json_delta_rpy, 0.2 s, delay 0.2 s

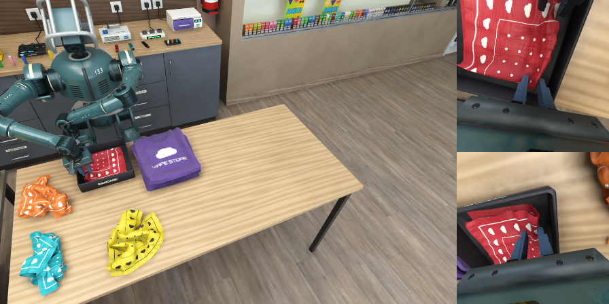R 451 -118 56, -10 10 -99, 0 -99 -10, 20. L 326 -117 53, 11 11 -99, 0 -99 -11, 20. Base. Camera 1478 75 1102, -61 33 -72, 43 90 6

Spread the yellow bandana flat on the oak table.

{"right": {"position": {"x": 2.4, "y": -1.8, "z": 25.4}, "rotation": {"roll": -2.4, "pitch": -0.4, "yaw": 0.0}}, "left": {"position": {"x": -0.1, "y": 4.9, "z": 24.8}, "rotation": {"roll": -2.4, "pitch": 0.3, "yaw": 0.0}}}
